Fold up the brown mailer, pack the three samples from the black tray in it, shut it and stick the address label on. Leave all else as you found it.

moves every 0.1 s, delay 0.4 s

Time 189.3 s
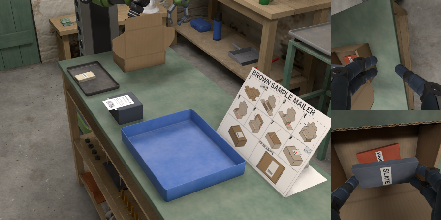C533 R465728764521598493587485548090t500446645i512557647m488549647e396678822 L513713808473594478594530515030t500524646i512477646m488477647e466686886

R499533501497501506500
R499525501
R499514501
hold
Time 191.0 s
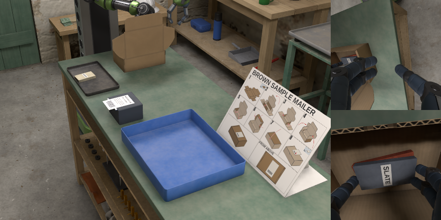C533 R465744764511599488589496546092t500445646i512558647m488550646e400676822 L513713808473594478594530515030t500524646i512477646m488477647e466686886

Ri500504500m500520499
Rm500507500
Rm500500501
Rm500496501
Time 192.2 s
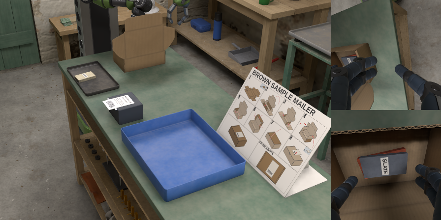C533 R464732765517598493586488550096t500443646i512557647m488558647e397678823 L513713808473594478594530515030t500524646i512477646m488477647e466686886

R428493471504520486500t500503500m500498500
R432497468503525486500t500509500i500493500m500493500
R437502466502530488500t500502500i500498500m500498500
R444506465501534489500t500499500
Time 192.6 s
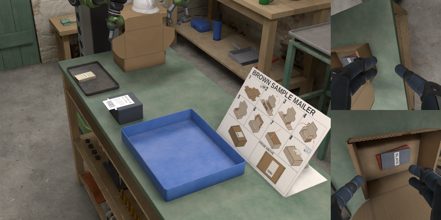C533 R445721759538592502584465542077t500453646i512547647m488547647e381683825 L513713808473594478594530515030t500524646i512477646m488477647e466686886

R449508464501536490500
R452509464501537491500m500501500
R457511465502538493500
R464515464503538497500
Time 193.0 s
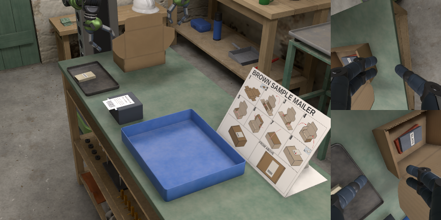C533 R423720748551585492585450515067t500458646i512543647m488543647e371685829 L513713808473594478594530515030t500524646i512477646m488477647e466686886

R473519464505537501500
R483523463507536505500
R490524467508533507500
R495520473508527508500
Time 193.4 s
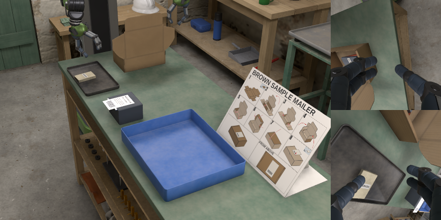C533 R408724735552580472578442479071t500455646i512543647m488543647e367685828 L513713808474594478594530515030t500524646i512477646m488477647e466686886

R497514482506519506500
hold
hold
hold
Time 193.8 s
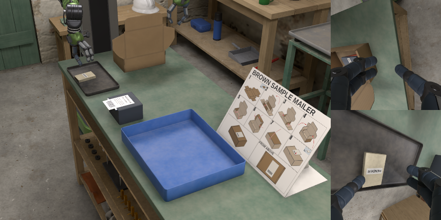C533 R402732722534585460565448445071t500455646i512543647m488543647e369683819 L513713808474594478594530515030t500524646i512477646m488477647e466686886

R500499501
hold
hold
hold
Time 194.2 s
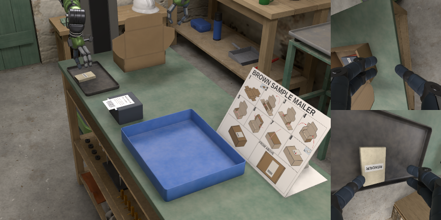C533 R401734719526588460560453435071t500455646i512543647m488543647e372681812 L513713808474594478594530515030t500524646i512477646m488477647e466686886

R500500501
R500500501
hold
hold
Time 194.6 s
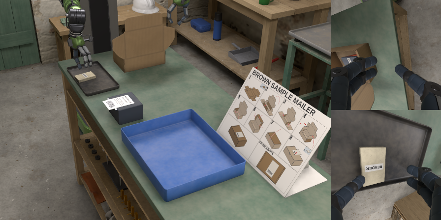C533 R401734719526588460560453435071t500455646i512543647m488543647e372681812 L513713808474594478594530515030t500524646i512477646m488477647e466686886

hold
R501509500507505504500
R501519499514508508500
R502526498520508511500
R501527498522505511500
R501523498521502510500
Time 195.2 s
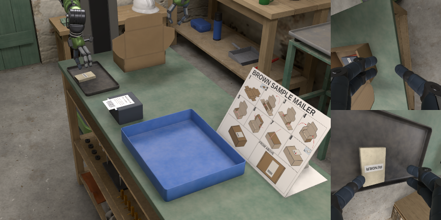C533 R401735719526588460560453435071t500455646i512543647m488543647e372681812 L513713808474594478594530515030t500524646i512477646m488477647e466686886

R500518499518501509500
R500512501514500507500
R500508502510500506500
hold
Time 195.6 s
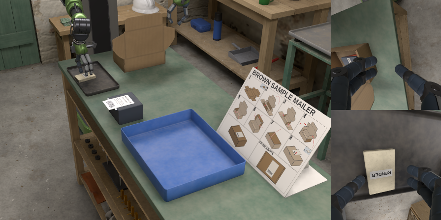C533 R401744718512597479558476422071t500455646i512543647m488543647e377675800 L513713808474594478594530515030t500524646i512477646m488477647e466686886

hold
Rt500498500
hold
Rt500497500
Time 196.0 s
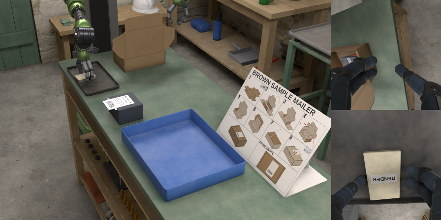C533 R401748718504600495559494420070t500456646i512543647m488543647e382664785 L513713808474594478594530515030t500524646i512477646m488477647e466686886

R499501502
Rt500497500
Rt500497500
Rt500505500i500495500m500495500
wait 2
Rt500505500i500495500m500495500
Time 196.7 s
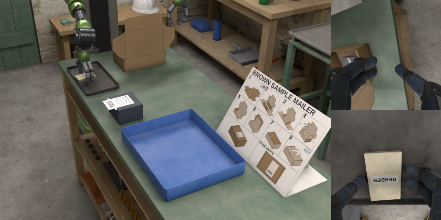C533 R401748718502600496559495420070t500456645i512543647m488543647e384661783 L513713808474594478594530515030t500524646i512477646m488477647e466686886

Rt500505500i500495500m500495500
Ri500495500m500495500
Rt500505501i500495500m500495500
Rt500505501i500495500m500495500
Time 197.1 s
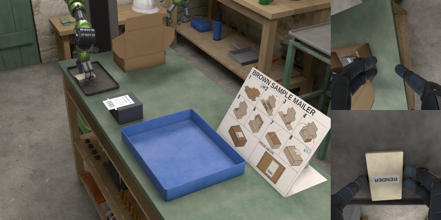C533 R401748718502600496559496420063t500458645i512539647m488539647e384662783 L513713808474594478594530515030t500524646i512477646m488477647e466686886

Ri500494500m500495500
Rt500501500i500499500m500495500
Rt500505499i500497499m500497499
Rt500514497i500491498m500491498
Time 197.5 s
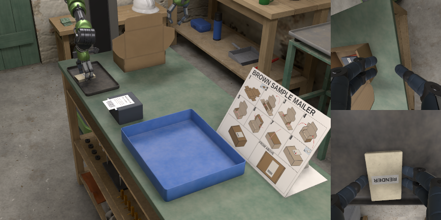C533 R401748718502600496559496420055t500461645i512534647m488534647e384662783 L513713808474594478594530515030t500524646i512477646m488477647e466686886

Rt500522495i500484496m500486496
Rt500524494i500483496m500484496
Ri500482495m500483495
Rm500483496
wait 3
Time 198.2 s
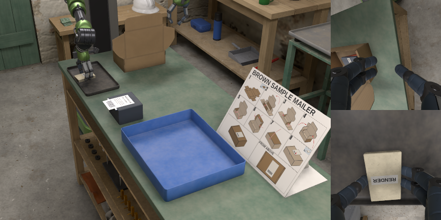C533 R401748718502600496559496420050t500464645i512532647m488531646e384662783 L513713808474594478594530515030t500524646i512477646m488477647e466686886

hold
R500500500498500498500
R500498501496500497500
R499494501493500495500
R499490502489500494500
R499483503484500492500
R499477504480500491500
R498470507477495489500
R499464511476486486500
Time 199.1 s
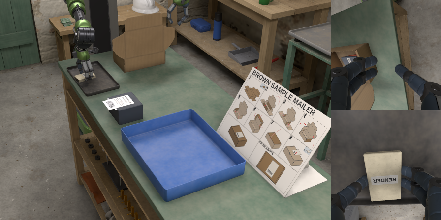C533 R401748718505600493559492420050t500464645i512531646m488531646e382665786 L513713808474594478594530515030t500524646i512477646m488477647e466686886

R499462519478477485500
R501462528481470486500
R507466535486466489500
R516470539490463493500
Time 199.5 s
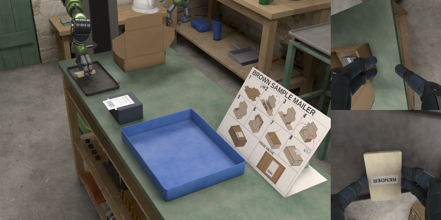C533 R401741718515595474558470424050t500464645i512531646m488531646e376676802 L513713808474594478594530515030t500524646i512477646m488477647e466686886

R527475540494461498500
R539480540498460503500
R548484540500460506500
R552486539501461508500
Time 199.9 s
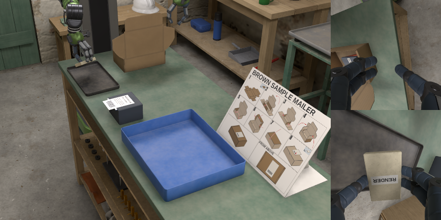C533 R402729726540583462570445453050t500464645i512531646m488531646e369684821 L513713808473594478594530515030t500524646i512477646m488477647e466686886

R557488539501462510500
R562490538500463512500
R568494536499466514500
R573498532498471515500
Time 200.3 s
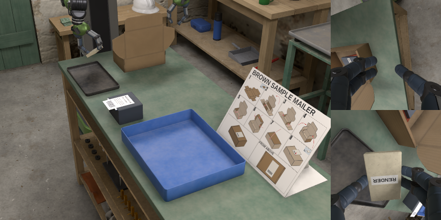C533 R414722740553582480583445491050t500464645i512531646m488531646e369685828 L513713808474594478594530515030t500524646i512477646m488477647e466686886

R576503529498475516500
R578508527497478518500
R567514523497482518500
R547522517497487516500
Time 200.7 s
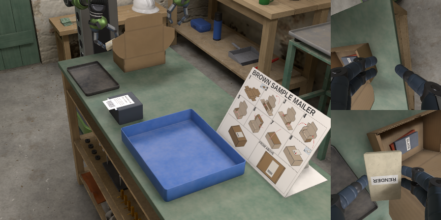C533 R434719753545589502586456528050t500464645i512531646m488531646e376684825 L513713808474594478594530515030t500524646i512477646m488477647e466686886

R526522510498493512500
R510515505
R502506502499499502500
hold
